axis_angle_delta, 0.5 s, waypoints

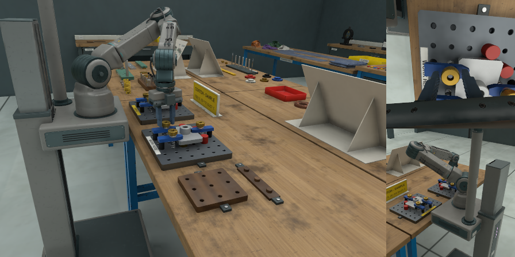R 296 -194 87, 1 0 -100, 98 21 1, 39. Base. Camera 59 -1112 460, 32 86 -39, 94 -34 3

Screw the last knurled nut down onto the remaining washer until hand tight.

position: 0.0 -0.1 9.4; rotation: 0.00 0.00 1.00 31.0; gripper: 8.4
